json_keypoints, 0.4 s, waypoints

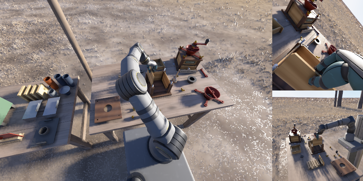R 533 -71 997, 0 -1 -100, -6 -100 1, 2, tips 12 32 105, 18 46 106, 4 48 105. Base. Head -11 54. Camera 11 145 1525, 57 -12 -81, -20 -98 0
{"arm": {"points": [532.2, -69.7, 1116.9, 533.2, -60.2, 996.8, 531.8, -82.0, 997.1], "thumb": [12.1, 32.4, 105.3], "index": [17.9, 46.1, 105.7], "middle": [3.7, 47.5, 105.4]}, "base": [0.0, 0.0, 0.000], "head": [-0.200, 0.948]}

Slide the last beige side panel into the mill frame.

{"arm": {"points": [531.6, -70.3, 1071.8, 532.6, -61.7, 951.6, 531.3, -81.7, 951.9], "thumb": [12.7, 42.1, 102.2], "index": [16.9, 39.7, 103.2], "middle": [4.0, 44.7, 103.9]}, "base": [0.2, 0.0, 0.000], "head": [-0.200, 0.945]}
